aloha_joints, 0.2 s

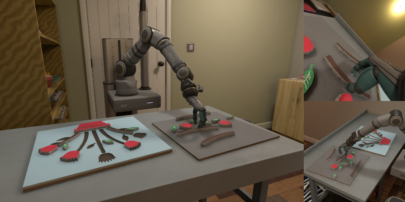R joints -36 42 -16 91 -24 16 50, 577 189 45, 0 0 -100, 100 -3 0, 29, tips 13 19 105, 18 60 105, 4 60 105. Torso joints 523. Base. Camera 1211 -233 329, -92 32 -24, 33 94 -2
[-0.622, 0.737, -0.276, 1.596, -0.413, 0.277, 0.871, 0.36, 0.013, 0.019, 0.105, 0.018, 0.060, 0.105, 0.004, 0.060, 0.105, 0.523, 0.000, 0.000, 0.000]

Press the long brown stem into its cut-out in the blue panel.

[-0.629, 0.754, -0.283, 1.593, -0.414, 0.265, 0.881, 0.21, 0.013, 0.027, 0.105, 0.018, 0.052, 0.105, 0.004, 0.052, 0.105, 0.523, 0.000, 0.000, 0.000]
